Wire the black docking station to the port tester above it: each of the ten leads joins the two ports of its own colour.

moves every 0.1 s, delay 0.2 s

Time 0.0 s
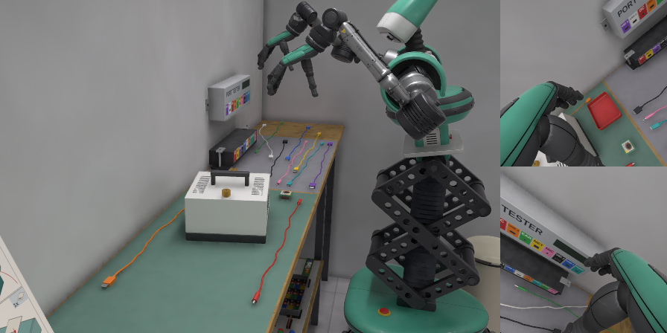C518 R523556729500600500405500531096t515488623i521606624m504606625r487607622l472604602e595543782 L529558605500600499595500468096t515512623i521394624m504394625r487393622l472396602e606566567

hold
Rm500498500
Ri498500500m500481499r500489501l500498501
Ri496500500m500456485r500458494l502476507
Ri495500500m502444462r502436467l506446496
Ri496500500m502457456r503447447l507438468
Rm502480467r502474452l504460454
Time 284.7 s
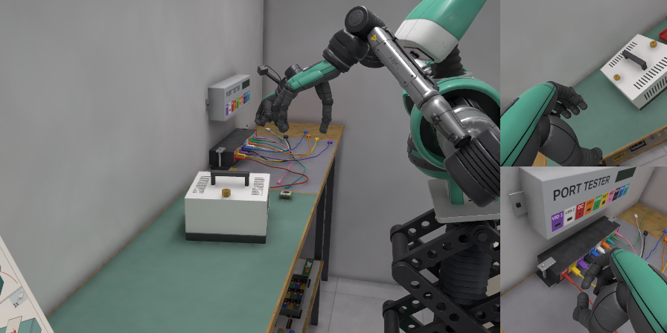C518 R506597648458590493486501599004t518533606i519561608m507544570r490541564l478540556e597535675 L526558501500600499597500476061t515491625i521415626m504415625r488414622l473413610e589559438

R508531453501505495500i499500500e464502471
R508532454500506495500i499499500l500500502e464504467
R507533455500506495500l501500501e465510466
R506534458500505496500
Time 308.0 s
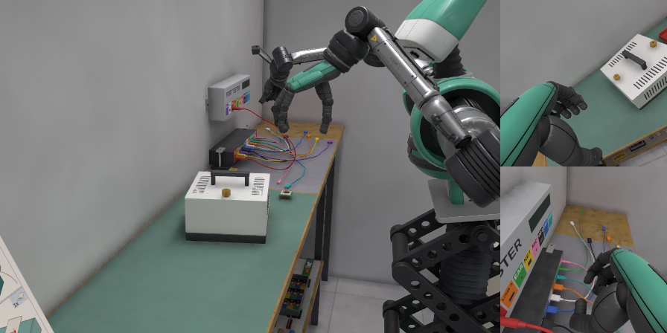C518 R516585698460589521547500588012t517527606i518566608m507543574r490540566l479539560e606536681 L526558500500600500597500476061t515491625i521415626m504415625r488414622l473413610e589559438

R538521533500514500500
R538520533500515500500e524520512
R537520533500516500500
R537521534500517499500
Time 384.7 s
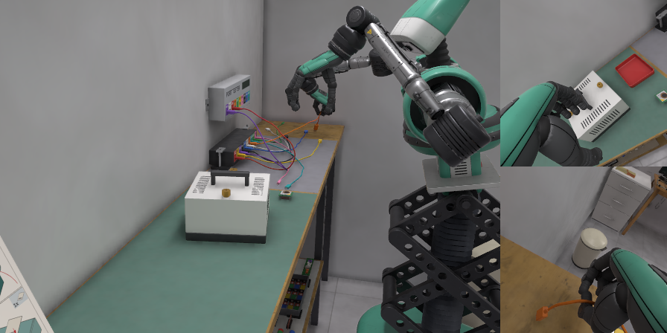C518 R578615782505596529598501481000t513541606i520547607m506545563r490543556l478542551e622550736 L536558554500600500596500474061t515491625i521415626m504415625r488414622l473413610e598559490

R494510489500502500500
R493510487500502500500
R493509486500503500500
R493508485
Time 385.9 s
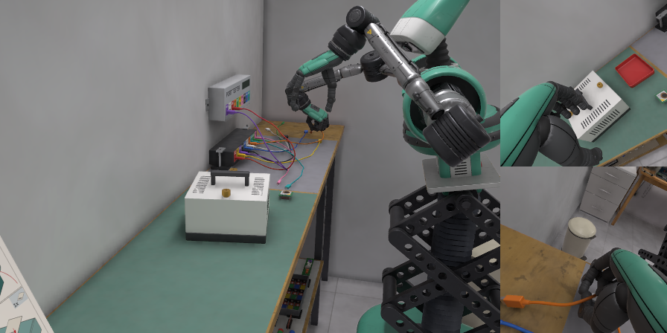C518 R571628767508596528596500473000t513541606i520547607m506545563r490543556l478542551e615555734 L536558554500600500596500474061t515491625i521415626m504415625r488414622l473413610e598559490

R499504498
hold
hold
R500499500
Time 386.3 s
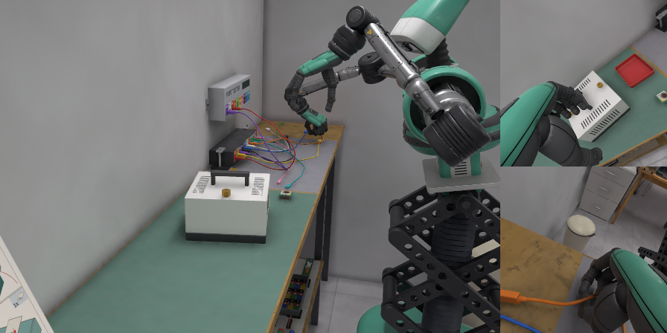C518 R570631766508596528596500473000t513541606i520547607m506545563r490543556l478542551e614556733 L536558554500600500596500474061t515491625i521415626m504415625r488414622l473413610e598559490

hold
hold
hold
hold
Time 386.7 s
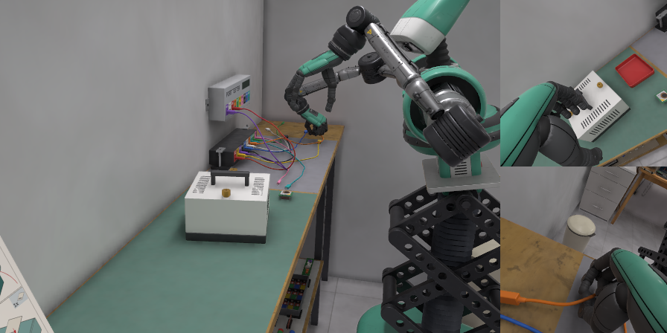C518 R570631766508596528596500473000t513541606i520547607m506545563r490543556l478542551e614556733 L536558554500600500596500474061t515491625i521415626m504415625r488414622l473413610e598559490

hold
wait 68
R504500502501499500500
R508501504502497500500t505504498i500498497m500500502r500499502l500499501
R512501506503495500500t504496500i499508500m500499507r500496504l501498503
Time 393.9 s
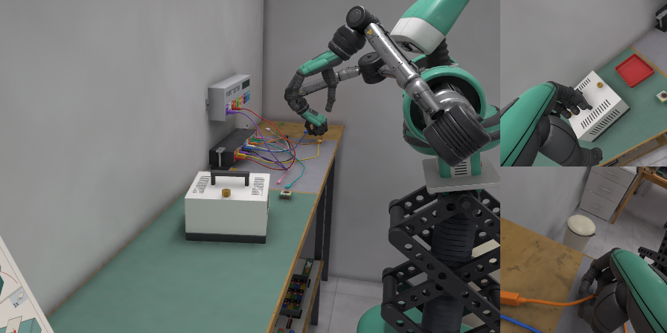C518 R570631766508596528596500473000t513541606i520547607m506545563r490543556l478542551e614556734 L536558554500600500596500474061t515491625i521415626m504415625r488414622l473413610e598559490

R514501508504494499500t504489501i498516501m500499507r500498508l501498507
R513501507504495499500t504488502i498515501m500499506r500499505l501499505
R510501505503496499500m500500502r500500503
R505501503t501496500i499504500m500500505r500500502l500500502
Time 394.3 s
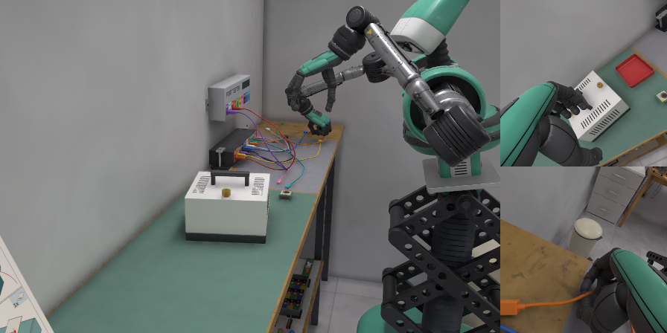C518 R575631769506594533598500480001t516535607i519558607m506544569r490540562l479539556e620555736 L536558554500600500596500474061t515491625i521415626m504415625r488414622l473413610e598559490

Rr500500502
R497500501t500500499m500500503r500500502l500500502
R495499501m500500501r500500502
R493499503
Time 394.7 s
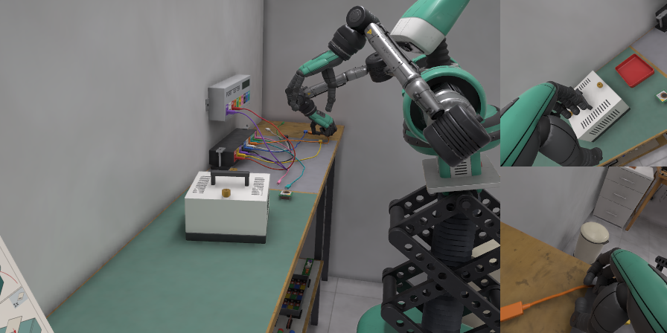C518 R576631770506593535598500482010t518529607i518565608m506543574r490540564l479539558e621555736 L536558554500600500596500474061t515491625i521415626m504415625r488414622l473413610e598559490

R490500505
R486500507
R484499508501499500500
R485498509502495500500
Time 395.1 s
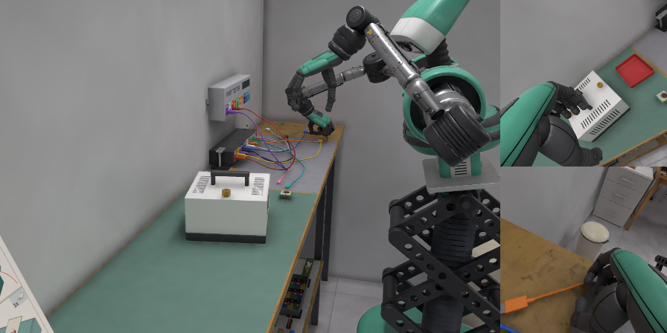C518 R573631771506593535598500482010t517529607i518565608m506543574r490540566l479540559e616556734 L536558554500600500596500474061t515491625i521415626m504415625r488414622l473413610e598559490

R487497511503491500500
R491497511503487500500
R495497510504485500500
R498496510505483501500
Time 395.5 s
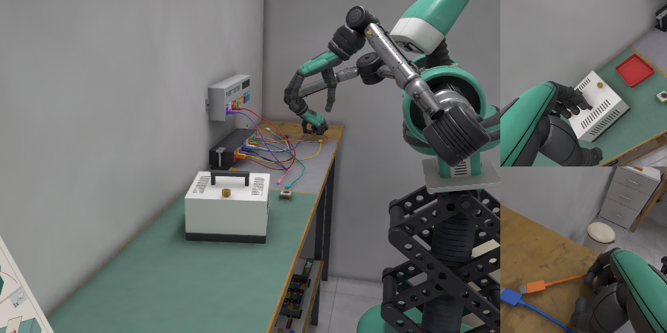C518 R567631776503593538600500491010t517529607i518565608m506543574r490540566l479540559e612556732 L536558554500600500596500474061t515491625i521415626m504415625r488414622l473413610e598559490

R499495510505483501500
R499497508504486500500e515499506
R499498506503490500500e511503505
hold
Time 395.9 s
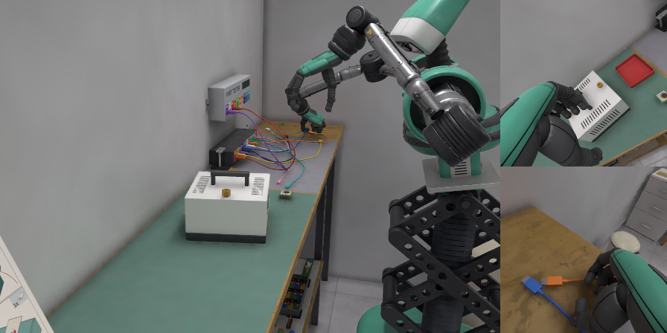C518 R565629780493590543599501515010t517529607i518565608m506543574r490540566l479540559e617554735 L536558554500600500596500474061t515491625i521415626m504415625r488414622l473413610e598559490

hold
hold
hold
R502500502498497500500t500503500i500497500
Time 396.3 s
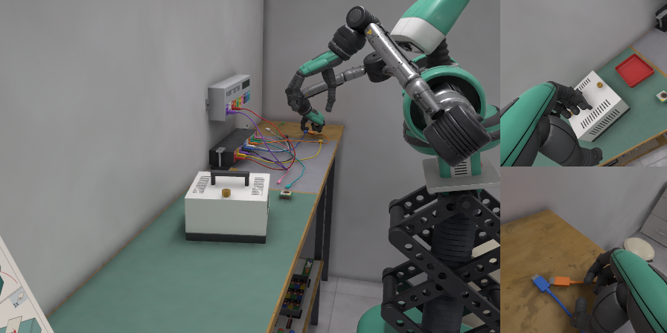C518 R565629781490589544598500521010t517529607i518565608m506543574r490540566l479540559e619555736 L536558554500600500596500474061t515491625i521415626m504415625r488414622l473413610e598559490

R503501504495494499500t500503499i500497499
R505503507491491498500t501508496i502492496m500500498r500500498l500500498
R506504508489489496500t500501499i500499499m500501500r500499500l500499500e512505504
R507504509489488496500t501505498i501495498m500500499r500500499l500500499e512507505
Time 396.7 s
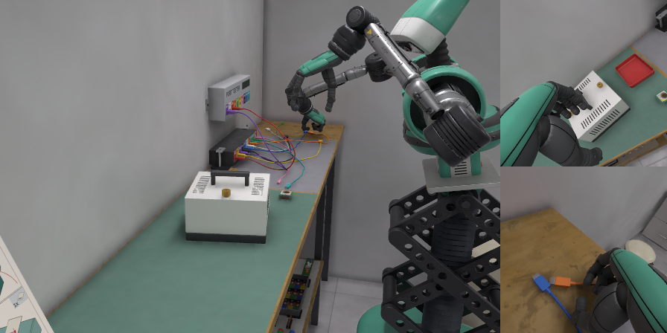C518 R566630783489592537596501528005t518532606i518562607m506543574r490540566l479540559e622555737 L536558554500600500596500474061t515491625i521415626m504415625r488414622l473413610e598559490

R506504510489487495500t500497502i499502502m500500501r500500501l501500501
R505505510489487495500t500500501i500498500
R504505508490489495500t499497502i499502502m500500501
R504508505494493497500l500500501
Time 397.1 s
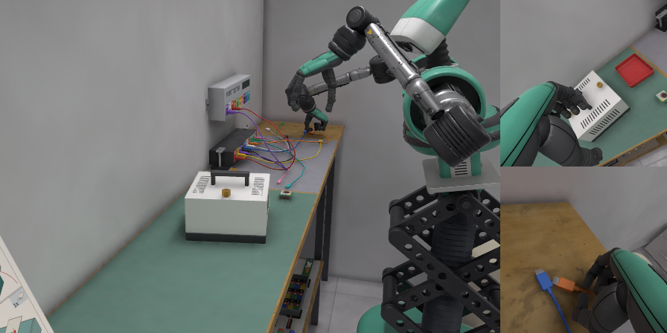C518 R568632786490598519589500545003t518534605i518560607m506543573r490540566l479539559e625557738 L536558554500600500596500474061t515491625i521415626m504415625r488414622l473413610e598559490

R502510502
R501510500
R499508500
R500505500
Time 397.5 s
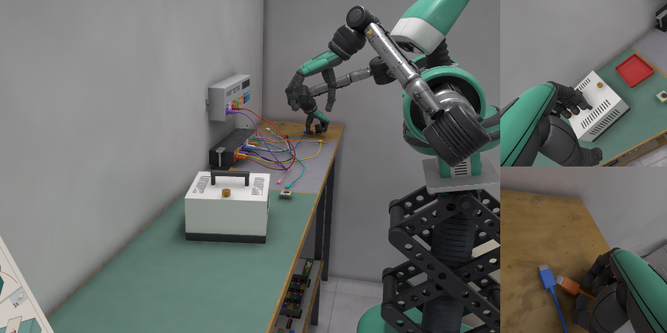C518 R570636787492599513586500550005t517532606i518561608m506543574r490540566l479539560e625558738 L536558554500600500596500474061t515491625i521415626m504415625r488414622l473413610e598559490

hold
R500503500
Rt501500501i500501501
Rt500502501i500498501
R499502500t500505501i500496501
R499501501
Rt500503500i500495500
